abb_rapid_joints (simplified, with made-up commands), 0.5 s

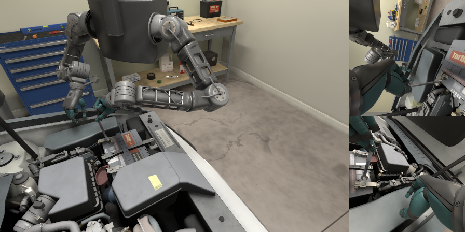R joints 3 37 -45 144 -2 -95 57, 338 -117 288, -1 2 -100, 100 0 -1, 21, tips 15 22 125, 16 72 125, 6 43 74, -10 40 66. L joints 21 44 -37 126 90 -67 -102, 372 38 355, 43 -53 -73, 75 66 -4, 0, tips 15 -41 124, 17 -52 124, 7 -45 63, -10 -43 56. Torso joints 376. Base. Camera 850 593 849, -73 -32 -60, -38 92 -3
T_ROB_R: MoveAbsJ [3.5,37.4,-45.5,143.6,-1.5,-94.8,56.5], v10, fine, tool0;
T_ROB_R: g_MoveTo 21.0;
T_ROB_R: Set_thumb [15.1,21.7,124.5];
T_ROB_R: Set_index [15.6,72.0,125.4];
T_ROB_R: Set_middle [6.1,43.4,74.2];
T_ROB_R: Set_ring [-10.0,40.3,66.5];
T_ROB_L: MoveAbsJ [20.9,44.2,-37.1,126.2,89.7,-66.8,-101.9], v10, fine, tool0;
T_ROB_L: g_MoveTo 0.0;
T_ROB_L: Set_thumb [15.4,-40.8,123.8];
T_ROB_L: Set_index [17.0,-52.4,123.9];
T_ROB_L: Set_middle [6.8,-44.8,63.1];
T_ROB_L: Set_ring [-10.0,-43.3,55.8];
Set_torso [375.7];
Set_base [0.0,0.0,0.0];

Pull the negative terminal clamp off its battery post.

T_ROB_R: MoveAbsJ [3.5,37.4,-45.5,143.6,-1.6,-94.8,56.5], v10, fine, tool0;
T_ROB_R: g_MoveTo 21.4;
T_ROB_R: Set_thumb [15.2,21.4,124.6];
T_ROB_R: Set_index [15.5,72.2,125.4];
T_ROB_R: Set_middle [6.0,43.6,73.7];
T_ROB_R: Set_ring [-10.0,40.5,66.0];
T_ROB_L: MoveAbsJ [9.7,50.5,-30.6,131.1,94.4,-58.4,-114.4], v100, fine, tool0;
T_ROB_L: g_MoveTo 0.1;
T_ROB_L: Set_thumb [17.5,-48.1,121.5];
T_ROB_L: Set_index [17.8,-47.0,121.9];
T_ROB_L: Set_middle [6.8,-44.8,63.0];
T_ROB_L: Set_ring [-10.0,-43.4,56.6];
